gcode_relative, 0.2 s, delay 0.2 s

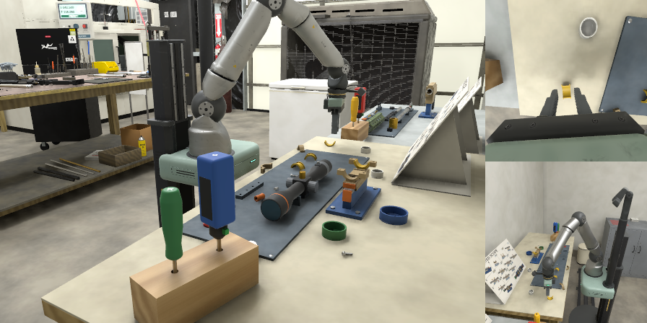R 364 349 59, 0 0 -100, 19 -98 0, 32. Base. Camera 791 -1048 378, -49 82 -30, 86 51 -2

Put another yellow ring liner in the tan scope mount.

G91 G1 X-2.8 Y-0.2 Z-18.6 A0.2 B0.2 C0.3 S31.5
